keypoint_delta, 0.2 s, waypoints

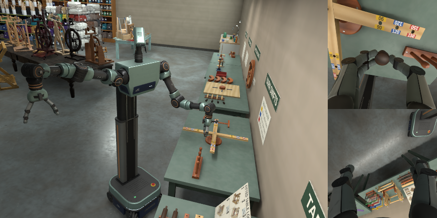R -588 574 1047, 0 100 0, 70 0 71, 126, tips 0 -75 146, 12 74 147, -12 74 147. L 400 999 1648, 0 100 0, -8 0 -100, 24, tips 0 22 145, 12 -18 146, -12 -19 146. Base. Camera 1170, 2 43 90, 100 -5 0

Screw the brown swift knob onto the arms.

R501500500 L521501529505500514494500483t500480493i500514494m500516494 B500500500
